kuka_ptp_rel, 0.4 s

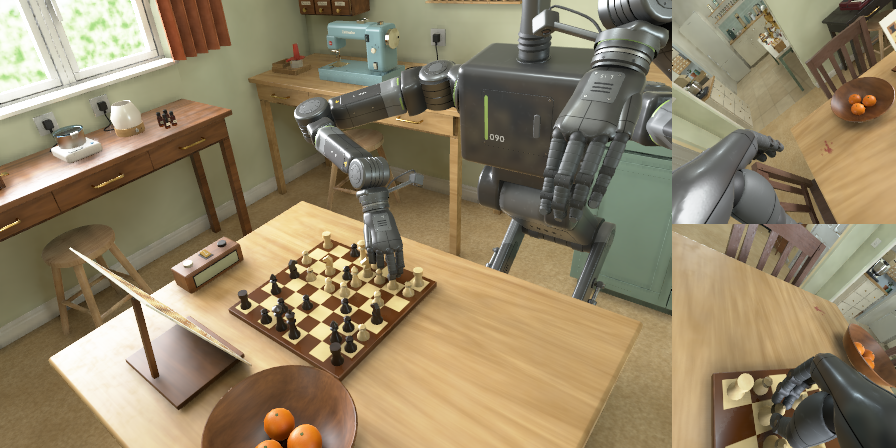R joints 76 56 -87 125 58 -51 25, 406 -119 812, 0 0 -100, 64 77 0, 9, tips 15 34 124, 24 57 125, 6 59 125, -10 42 56, -22 42 51. L joints 106 45 -52 93 71 -108 39, 520 261 1180, 0 0 -100, -100 0 0, 96, tips 15 12 123, 21 -106 124, 4 -106 125, -13 -107 122, -28 -104 102. Torso joints 231. Base. Camera 1093 433 1496, -59 -61 -53, -66 74 -12

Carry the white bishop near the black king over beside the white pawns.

R: PTP_REL {A1 0.03, A2 -0.10, A3 0.02, A4 -0.02, A5 0.00, A6 -0.07, A7 0.07}
R: GRIP(12.8)
R: SET_thumb({thumb_x -1.2, thumb_y -11.7, thumb_z 3.0})
R: SET_index({index_x 0.7, index_y 8.1, index_z 2.3})
R: SET_middle({middle_x -0.4, middle_y 7.4, middle_z 1.7})
